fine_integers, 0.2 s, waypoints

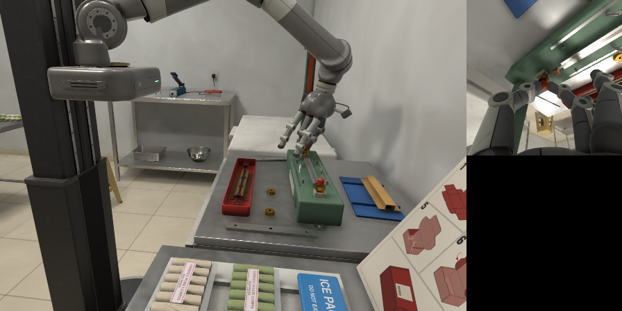R 647 153 108, -19 10 -98, -64 -77 5, 7, tips 0 -16 174, 30 95 176, 0 14 177, -30 96 175. Base. Camera 498 -794 366, -9 94 -32, 99 11 3
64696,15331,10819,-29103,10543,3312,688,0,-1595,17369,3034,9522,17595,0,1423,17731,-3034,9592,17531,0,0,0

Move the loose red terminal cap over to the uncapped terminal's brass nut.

64658,15247,9510,-29133,10549,3361,0,0,1666,15527,3034,9508,17588,0,-3631,14130,-3034,9547,17545,0,0,-1
